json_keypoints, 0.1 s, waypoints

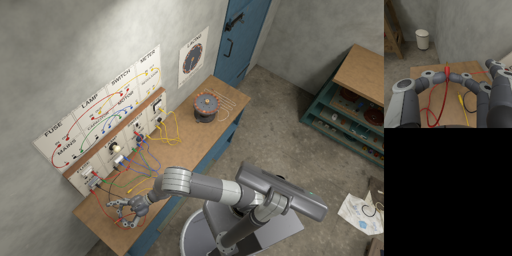R 265 580 967, -9 87 -48, 96 20 19, 5, tips 0 -16 158, 30 94 176, 0 12 161, -30 94 176. Base. Camera -119 443 2381, 47 -26 -85, -38 -92 7
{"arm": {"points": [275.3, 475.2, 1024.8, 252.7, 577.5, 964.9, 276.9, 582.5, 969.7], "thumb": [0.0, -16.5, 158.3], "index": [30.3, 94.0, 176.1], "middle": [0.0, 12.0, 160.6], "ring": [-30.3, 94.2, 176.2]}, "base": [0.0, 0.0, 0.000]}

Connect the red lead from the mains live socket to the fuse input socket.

{"arm": {"points": [252.8, 485.0, 1038.9, 249.6, 592.7, 985.2, 269.2, 593.5, 989.3], "thumb": [0.0, -8.4, 153.4], "middle": [0.0, 0.0, 153.3], "ring": [-30.3, 93.6, 176.7]}, "base": [0.2, 0.0, -0.001]}
